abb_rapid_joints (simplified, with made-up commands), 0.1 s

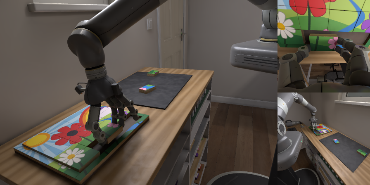R joints -92 64 -31 64 12 79 98, 201 659 64, -9 -9 -99, 48 -88 4, 76, tips 0 -52 176, 30 46 178, 0 47 178, -30 94 176. Torso joints 844. Base. Camera -306 838 385, 81 -46 -36, -52 -85 -8
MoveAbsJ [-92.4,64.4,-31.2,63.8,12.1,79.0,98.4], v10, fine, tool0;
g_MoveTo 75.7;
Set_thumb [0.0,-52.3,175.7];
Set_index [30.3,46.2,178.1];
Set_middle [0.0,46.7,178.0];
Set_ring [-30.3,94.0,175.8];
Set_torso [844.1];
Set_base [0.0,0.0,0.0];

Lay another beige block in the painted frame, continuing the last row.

MoveAbsJ [-92.3,64.7,-31.2,63.7,12.4,78.8,98.8], v20, fine, tool0;
g_MoveTo 61.1;
Set_thumb [0.0,-25.8,171.8];
Set_index [30.3,25.6,175.1];
Set_middle [0.0,25.9,175.0];
Set_ring [-30.3,94.1,175.8];
